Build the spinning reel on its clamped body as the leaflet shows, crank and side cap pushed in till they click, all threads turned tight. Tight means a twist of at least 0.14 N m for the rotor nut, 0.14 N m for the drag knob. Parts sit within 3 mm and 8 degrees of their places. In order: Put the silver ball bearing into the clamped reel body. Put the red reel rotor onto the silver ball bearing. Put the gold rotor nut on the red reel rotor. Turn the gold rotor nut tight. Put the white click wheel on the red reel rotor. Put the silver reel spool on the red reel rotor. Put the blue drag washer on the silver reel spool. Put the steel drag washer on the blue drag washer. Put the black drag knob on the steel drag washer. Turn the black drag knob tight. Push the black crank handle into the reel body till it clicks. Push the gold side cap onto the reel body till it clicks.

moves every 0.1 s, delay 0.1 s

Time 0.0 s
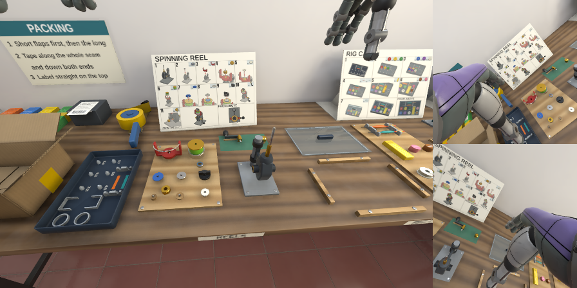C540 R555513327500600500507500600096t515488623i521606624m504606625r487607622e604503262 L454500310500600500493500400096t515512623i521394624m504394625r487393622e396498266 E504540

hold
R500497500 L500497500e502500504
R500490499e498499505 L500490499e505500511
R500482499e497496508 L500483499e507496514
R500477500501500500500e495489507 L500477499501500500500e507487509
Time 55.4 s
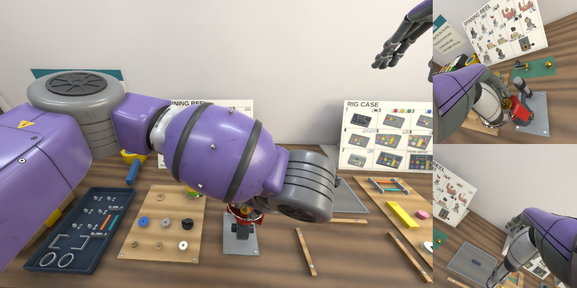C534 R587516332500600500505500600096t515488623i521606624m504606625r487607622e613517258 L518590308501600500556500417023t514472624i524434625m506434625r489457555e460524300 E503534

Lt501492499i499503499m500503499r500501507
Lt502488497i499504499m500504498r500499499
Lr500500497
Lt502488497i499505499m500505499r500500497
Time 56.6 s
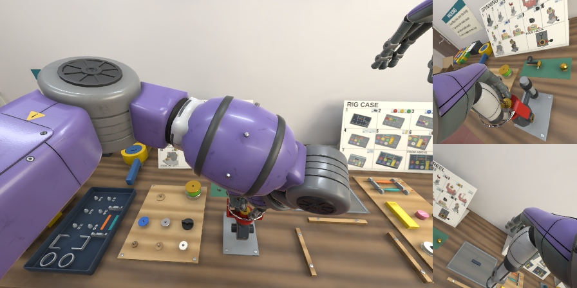C534 R587516332500600500505500600096t515488623i521606624m504606625r487607622e613517258 L518590308500600500562500421018t515470624i524437625m506437624r490459557e463520299 E503534

L499501501500552500500t500488497r500499499
L499501501500551500500
L499501501500551500500e452496494
L499501501500551500500
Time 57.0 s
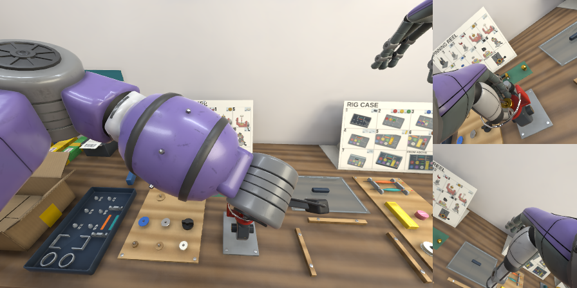C534 R587516332500600500505500600096t515488623i521606624m504606625r487607622e613517258 L518590308500600500491500400018t515470624i524437625m506437624r490457556e445517299 E503534

L499501501500550500500e458499490
L499501501500548499500
L499501500499545499500
L499501501499540500500e490490494
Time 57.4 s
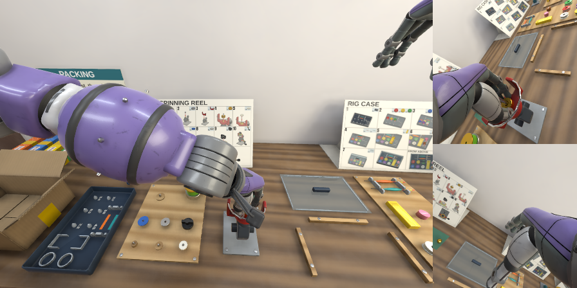C534 R587515332500600500505500600096t515488623i521606624m504606625r487607622e613516258 L517589308499600500426499433018t515469624i524437625m506437624r490457556e428515294 E503534

L500501501500534499500t499490497i499506498
L500501501500530499500e495510501
Re499503503 L500501502500531500500e491537506
L501501501500535500500e493555508
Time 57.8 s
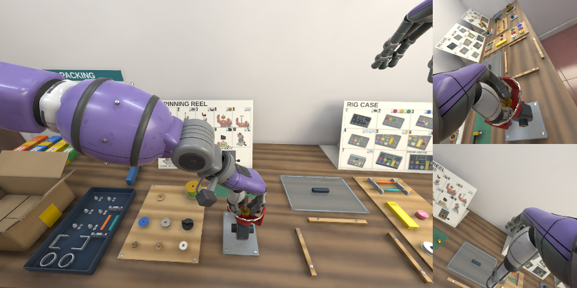C534 R587515332500600500505500600096t515488623i521606624m504606625r487607622e613517259 L517589308499600500401499485018t515469624i524436625m506436625r490457556e424520294 E503534

L500501501499538499500e504553508
L500501501499542500500
L500501501500546500500t499491498i499505499m500503499
L500500501500534499500t500497499i499502499m500502499
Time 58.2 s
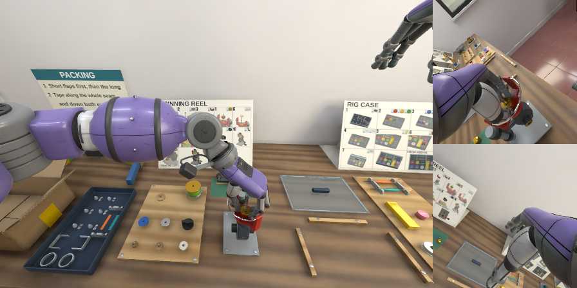C534 R587516332500600500505500600096t515488623i521606624m504606625r487607622e613517259 L517590308499600500406499535018t515469624i524436625m506436625r490457556e427535297 E503534

L500500501499512500500t500501500i500499500m500500499
L500500500500486500500t500501500m500499500
L500500500501463500500t500502500i500499500m500498500e473485492
L499499499500456500500i500499500
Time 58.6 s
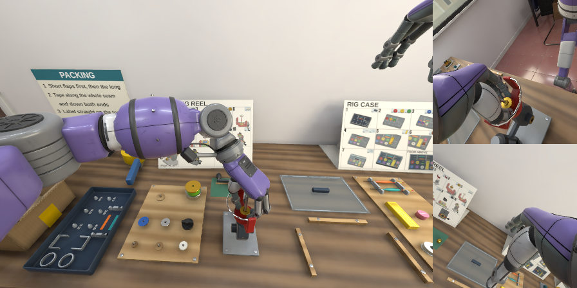C534 R587516332500600500505500600096t515488623i521606624m504606625r487607622e613517259 L517590309500600500415500553021t515470624i524435625m506435624r490457556e430538298 E503534

L500499499500459499500e483469492
L500499500500462499500
L500499499500464500500m500501500
L500500498499465500500i500501500e498497498
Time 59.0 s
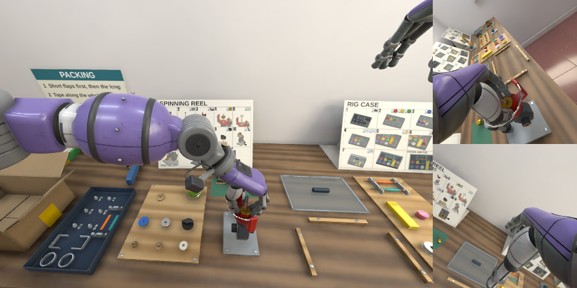C534 R587516332500600500505500600096t515488623i521606624m504606625r487607622e613517259 L517590309499600501400499494023t515471624i524433625m506433624r490457556e422526294 E503534

L500500499500464500500e497521502
L500500501500458499500
L501500501500453499500
L501500501501449500500
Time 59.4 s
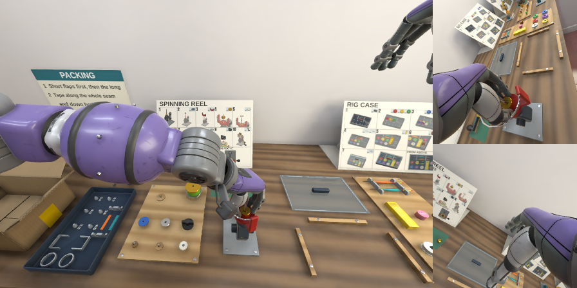C534 R587516332500600500505500600096t515488623i521606624m504606625r487607622e613517259 L517590308500600499419499442022t515471624i524434625m506434625r490457556e423529295 E503534

L501500500501450501500
L501500500500449501500e549498511
L501500500500449500500
L501500500500448501500e553492504
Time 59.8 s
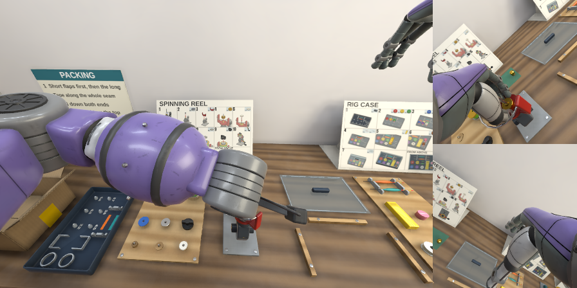C534 R587516332500600500505500600096t515488623i521606624m504606625r487607622e613517259 L517590308501600499481499402023t514472624i524434625m506434625r490457556e439531300 E503534

L501500499500450502500e554473498
L500500500500450502500t501498500e551467493
L500500500500453501500t501501500i499502500m500502500r500502510e540483493
L500500500500472501500t501497499i499501500m500501500
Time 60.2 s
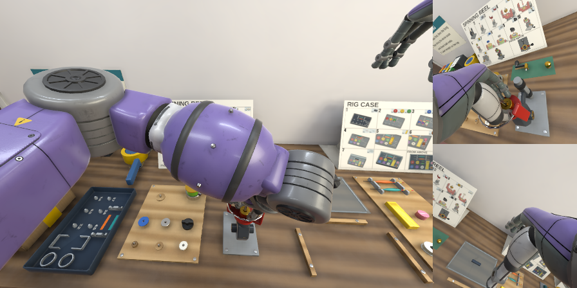C534 R587516332500600500505500600096t515488623i521606624m504606625r487607622e613517259 L518590308501600500555500417023t514472624i524434625m506434625r490457556e460523299 E503534

L500501500500495501500t501492498i499503499m500502499r500501506
Re500501499 L499502500500522500500t502488497i499505499m500504499r500499499e491483498
L499502500500542500500r500500497
L498502500499551500500m500504499r500500497
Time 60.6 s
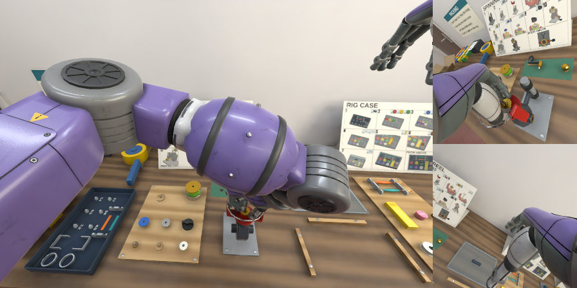C534 R587516332500600500505500600096t515488623i521606624m504606625r487607622e613517258 L518590309500600500564500423019t515470624i523437625m506435624r490460562e464519298 E503534

L498501501499552500500t500489497r500500497
L498501501500552500500t499489497
L498501500500552500500t498489497i500503499r500499498e451499495
L498501501500552500500r500499498
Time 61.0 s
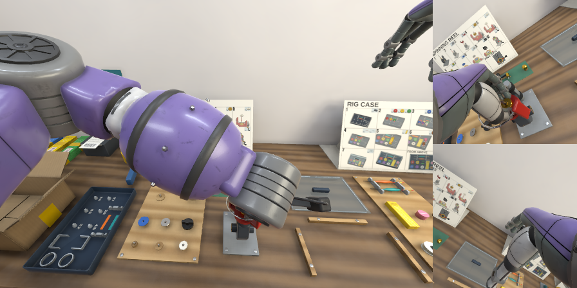C534 R587515332500600500505500600096t515488623i521606624m504606625r487607622e613517258 L518590308500600500493500400018t516470624i523437625m506437624r490460559e446516298 E503534

L498501501500551500500e457499490
L498501501500548500500
L498501501500546500500t497490497r500499499e479493491
L499501501500540499500
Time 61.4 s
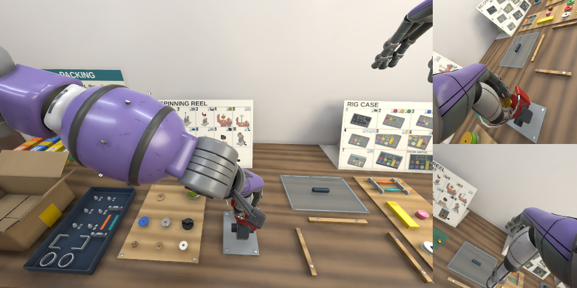C534 R587516332500600500505500600096t515488623i521606624m504606625r487607622e613517258 L517590308499600499427499431018t516469624i524436625m506436624r490459557e429515294 E503534

L499501502500533499500
L499501503500530499500e494507500
L500501503501531500500e490534506
L500500502501535499500e490554508
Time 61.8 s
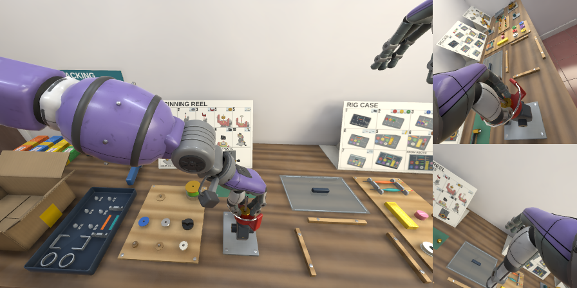C534 R587516332500600500505500600096t515488623i521606624m504606625r487607622e613517258 L517590308499600499403499477018t515469623i524436625m506435625r490458556e426513293 E503534

L500500502500537499500e500555508
L500501502500542500500
L500501502500547500500t498492498r500499500
L501500502500537499500t499496499i500502499m500502499
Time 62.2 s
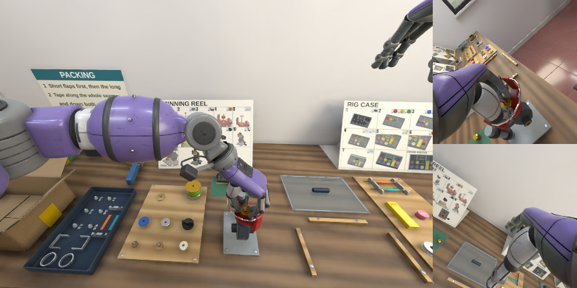C534 R587516332500600500505500600096t515488623i521606624m504606625r487607622e613517258 L517590308499600500405499532018t515468623i524436625m506435625r490458556e426534296 E503534

L501499501500518499500t500501500i500501500m500501500r500501500
Lt500501500i500499500m500499500r500501500
Lt500501500i500499500m500498500
Lm500499500
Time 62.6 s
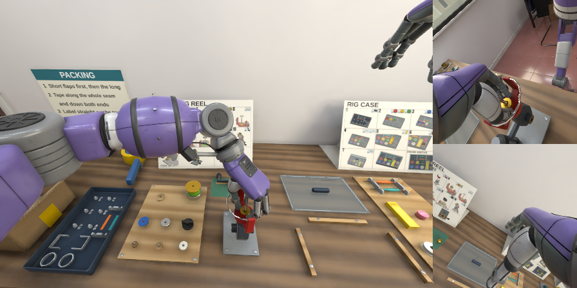C534 R587516332500600500505500600096t515488623i521606624m504606625r487607622e613517258 L517590308500600500421500561020t515470624i524435625m506434625r490458556e433538298 E503534

hold
hold
L500500500500487500500t499500500
L500500500500466500500i499500500e475488493
L499500500500457500500
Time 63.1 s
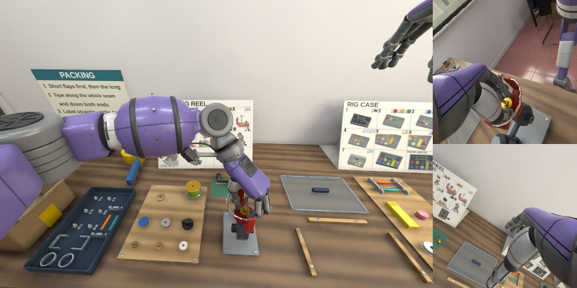C534 R587516332500600500505500600096t515488623i521606624m504606625r487607622e613517258 L517590309500600500416500555022t515471624i524434625m506433625r490458556e431538298 E503534

L499499499500460499500e479472491
L500499500500463499500
L500500500500465499500
Re500499500 L500501499500466500500e498486497
